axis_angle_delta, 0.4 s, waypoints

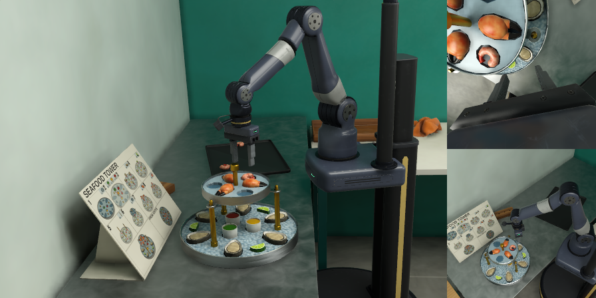R 438 208 212, 0 0 -100, 69 -72 0, 59. Base. Camera 587 1719 761, -6 -95 -32, -99 8 -7

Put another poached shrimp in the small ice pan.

position: 1.0 -14.4 -2.0; rotation: 0.02 0.00 -1.00 11.3
base: 0.0 0.0 0.0
